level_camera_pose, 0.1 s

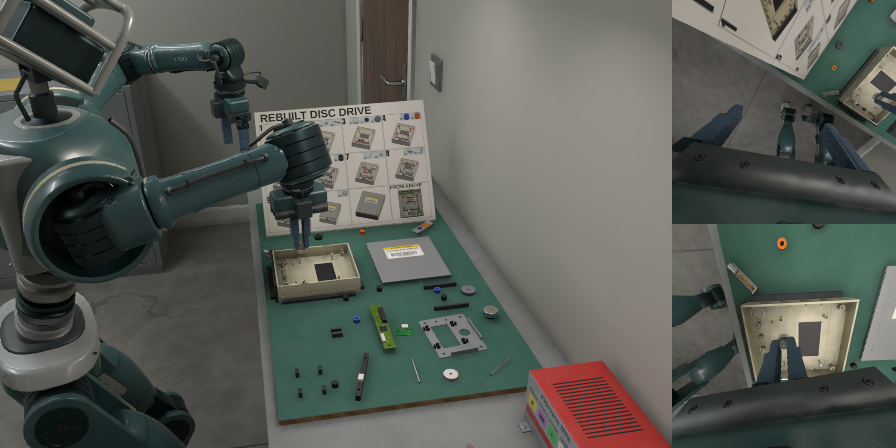R -96 669 1187, -1 100 1, 94 0 33, 10. L -245 526 1386, 0 100 -1, 46 0 -89, 110. Base. Camera 762, -2 47 88, 100 3 0
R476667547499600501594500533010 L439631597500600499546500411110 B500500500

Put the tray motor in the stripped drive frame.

R476667547500600501594500533007 L438631596500600499546500411110 B516504524
